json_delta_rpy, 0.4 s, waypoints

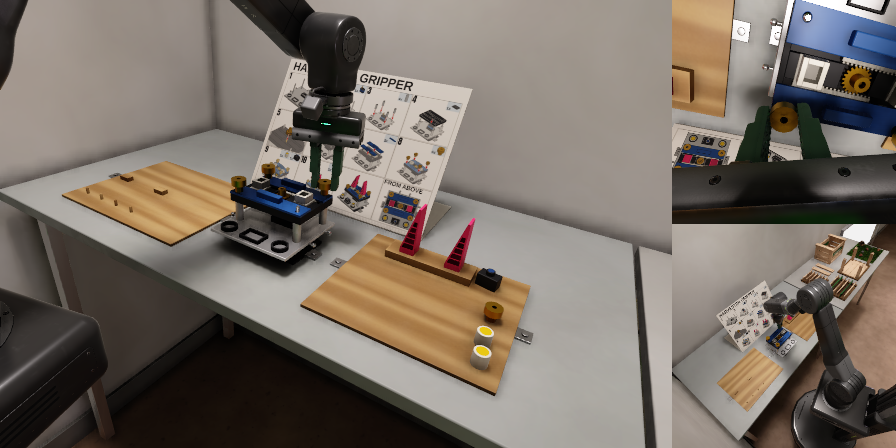R 536 -267 112, 0 0 -100, -9 100 0, 23. Base. Camera -116 -477 399, 85 24 -47, 31 -95 7

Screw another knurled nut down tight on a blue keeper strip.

{"arm": {"position": {"x": -0.1, "y": 0.8, "z": -1.0}, "rotation": {"roll": 0.0, "pitch": 0.1, "yaw": -16.7}, "grip": 0.31}, "base": {"forward": 0.1, "left": 0.0, "turn_left": 0.0}}
